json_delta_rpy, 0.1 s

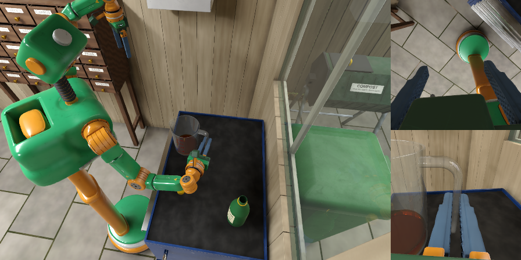R 436 -285 157, 81 57 -15, 57 -82 -4, 9. L 337 181 388, 0 0 -100, 0 -100 0, 80. Camera 64 -731 976, 35 50 -79, 81 -59 -1

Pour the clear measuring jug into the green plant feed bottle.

{"right": {"position": {"x": -1.1, "y": -18.3, "z": 15.3}, "rotation": {"roll": -0.4, "pitch": -0.1, "yaw": -3.2}, "grip": 0.01}, "left": {"position": {"x": 0.0, "y": -0.4, "z": 0.1}}}
